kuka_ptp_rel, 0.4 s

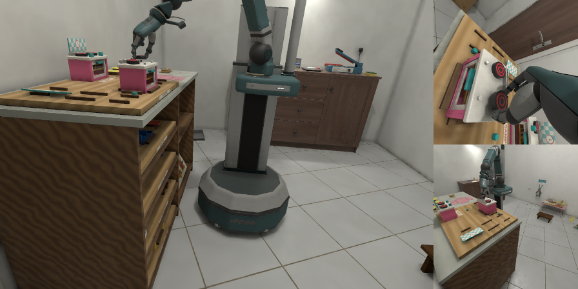R joints 55 15 104 20 -32, 390 -476 947, -18 -29 -94, 87 -50 -1, 25, tips 15 19 124, 15 74 125, 6 44 63. Torso joints 489. Base. Camera 1357 -103 1012, -92 -6 -39, -9 99 6

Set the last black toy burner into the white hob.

PTP_REL {A1 -0.06, A2 0.33, A3 0.74, A4 -1.17, A5 1.11}
GRIP(10.1)
SET_thumb({thumb_x 1.6, thumb_y 7.8, thumb_z -3.0})
SET_index({index_x 1.6, index_y -8.0, index_z -3.0})
SET_middle({middle_x 0.0, middle_y 1.0, middle_z 0.1})
